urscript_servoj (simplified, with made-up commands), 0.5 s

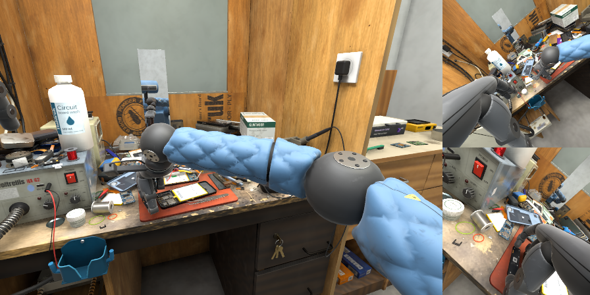R joints 124 6 -94 58 72 -64 50, 809 -3 18, 4 3 -100, 99 14 4, 35, tips 17 12 114, 27 83 116, 6 45 64, -14 43 57. L joints 158 34 -79 101 99 -104 68, 543 135 280, 0 0 -100, -100 0 0, 96, tips 17 13 122, 29 -106 123, 6 -107 125, -18 -107 121. Torso joints 58. Camera 300 -28 331, 90 -29 -33, -30 -95 0
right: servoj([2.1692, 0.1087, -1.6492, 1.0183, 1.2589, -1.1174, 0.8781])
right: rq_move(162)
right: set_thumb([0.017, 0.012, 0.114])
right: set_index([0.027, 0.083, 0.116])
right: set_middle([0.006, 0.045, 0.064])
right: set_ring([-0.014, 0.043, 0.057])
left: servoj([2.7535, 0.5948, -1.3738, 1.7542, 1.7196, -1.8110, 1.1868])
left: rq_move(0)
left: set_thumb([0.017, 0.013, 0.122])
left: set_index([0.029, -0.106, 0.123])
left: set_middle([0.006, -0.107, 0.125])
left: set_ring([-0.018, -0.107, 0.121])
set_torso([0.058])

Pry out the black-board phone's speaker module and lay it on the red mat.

right: servoj([2.2578, 0.1226, -1.6227, 1.0323, 1.3265, -1.1898, 0.8491])
right: rq_move(132)
right: set_thumb([0.017, 0.002, 0.123])
right: set_index([0.028, 0.092, 0.125])
right: set_middle([0.006, 0.044, 0.069])
right: set_ring([-0.014, 0.042, 0.061])
left: servoj([2.7524, 0.5952, -1.3742, 1.7556, 1.7193, -1.8104, 1.1877])
